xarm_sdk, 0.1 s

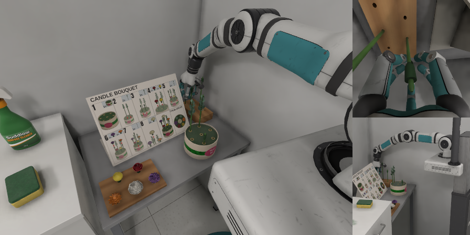R 813 -19 109, 12 13 -98, 66 73 18, 31, tips 0 -23 146, 23 -7 147, 13 19 147, -14 19 147, -22 -8 146. Camera 20 334 628, 73 -27 -62, -33 -94 2
arm.set_servo_cartesian([813.3, -18.5, 108.8, 169.8, -0.2, 137.5])
arm.set_gripper_position(166)
arm.move_thumb(0.0, -22.9, 146.1)
arm.move_index(22.8, -7.3, 146.5)
arm.move_middle(13.5, 19.3, 147.0)
arm.move_ring(-14.2, 19.3, 146.6)
arm.move_little(-22.2, -7.5, 146.2)

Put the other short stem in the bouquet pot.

arm.set_servo_cartesian([813.4, -18.5, 108.4, 169.8, -0.2, 137.6])
arm.set_gripper_position(155)
arm.move_thumb(0.0, -21.9, 146.1)
arm.move_index(21.8, -7.4, 146.5)
arm.move_middle(12.5, 17.3, 146.0)
arm.move_ring(-13.2, 18.3, 146.6)
arm.move_little(-21.2, -6.6, 146.2)
